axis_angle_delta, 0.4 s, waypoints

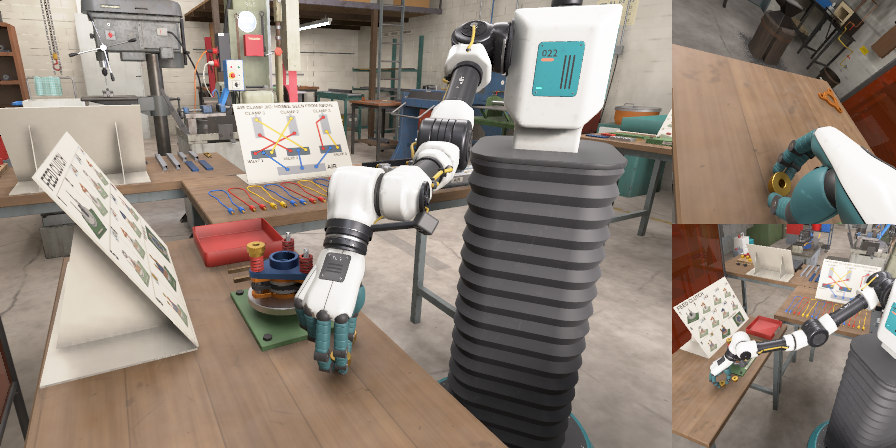R 701 -228 20, 0 0 -100, 100 5 0, 20, tips 15 28 124, 23 63 126, 6 63 125, -10 43 56, -22 42 51. Base. Camera 1155 -40 373, -87 -37 -33, -40 92 1

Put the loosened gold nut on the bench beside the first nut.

position: 0.0 0.0 -0.4; rotation: -0.81 -0.58 0.08 0.2; gripper: 0.5; thumb: 0.2 1.9 -0.6; index: -0.2 -1.0 -0.3; middle: 0.0 -0.9 -0.4; ring: 0.0 0.0 0.0; little: 0.1 0.0 0.0
base: 0.0 0.0 0.0
